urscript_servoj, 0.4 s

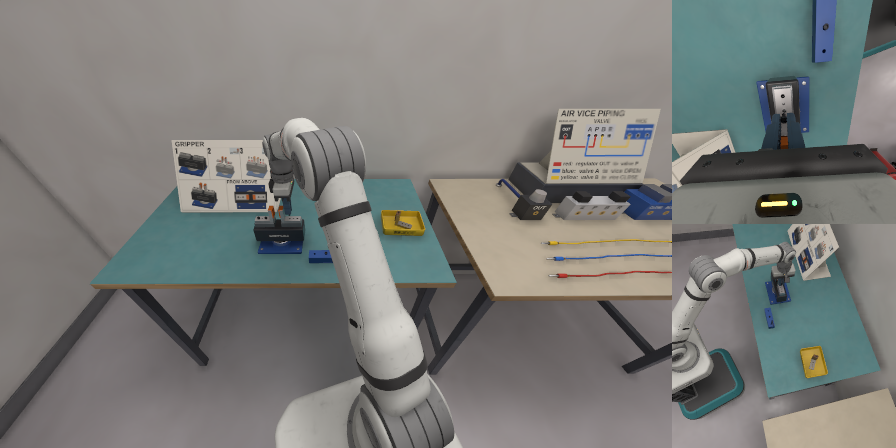R joints -9 38 76 0 66 -65, 680 95 157, 0 0 -100, -96 28 0, 9. Torso joints 490. Base. Head -17 41. Camera 4 126 669, 72 -21 -66, -29 -96 0
servoj([-0.1520, 0.6559, 1.3280, -0.0025, 1.1604, -1.1312])
rq_move(235)
set_torso([0.490])
set_base([0.000, 0.000, 0.0000])
set_head([-0.2905, 0.7222])

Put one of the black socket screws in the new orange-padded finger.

servoj([-0.1520, 0.6660, 1.3445, -0.0026, 1.1341, -1.1305])
rq_move(255)
set_base([0.000, 0.000, -0.0001])
set_head([-0.2897, 0.7207])
